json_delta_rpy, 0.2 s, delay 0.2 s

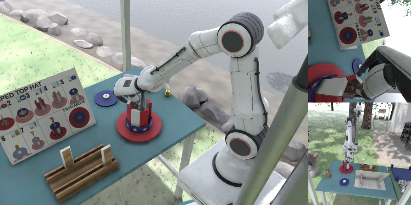R 620 72 954, 23 -36 -91, 86 51 1, 10, tips 21 44 176, 22 89 178, 9 62 102, -14 57 88, -30 55 81. Base. Camera -168 661 1857, 53 -51 -68, -66 -75 4

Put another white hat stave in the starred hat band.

{"arm": {"position": {"x": 0.5, "y": 11.7, "z": 18.7}, "rotation": {"roll": 0.0, "pitch": -1.1, "yaw": -2.4}, "grip": 0.18, "thumb": {"thumb_x": 0.0, "thumb_y": -3.1, "thumb_z": 0.0}, "index": {"index_x": 0.0, "index_y": 3.7, "index_z": 0.0}, "middle": {"middle_x": 0.1, "middle_y": 0.2, "middle_z": 0.9}, "ring": {"ring_x": -1.0, "ring_y": 0.6, "ring_z": 1.6}}}
